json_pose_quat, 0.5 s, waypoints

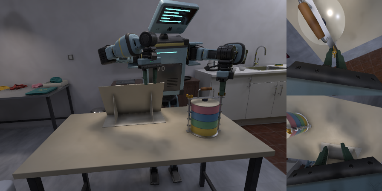R 503 -163 1130, -1 1 -100, 39 -92 -1, 42. L 515 221 1050, 0 0 -100, -75 67 0, 13. Base. Camera 1266 -240 1287, -96 4 -29, 6 100 -5
{"right": {"position": [0.503, -0.163, 1.130], "rotation": [0.004, -0.980, -0.197, 0.004], "gripper": 0.042}, "left": {"position": [0.515, 0.221, 1.050], "rotation": [0.001, -0.408, 0.913, 0.001], "gripper": 0.013}, "base": [0.000, 0.000, 0.000]}

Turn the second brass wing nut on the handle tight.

{"right": {"position": [0.503, -0.164, 1.129], "rotation": [0.001, -0.980, -0.199, 0.002]}, "left": {"rotation": [0.001, -0.267, 0.964, 0.001], "gripper": 0.000}}
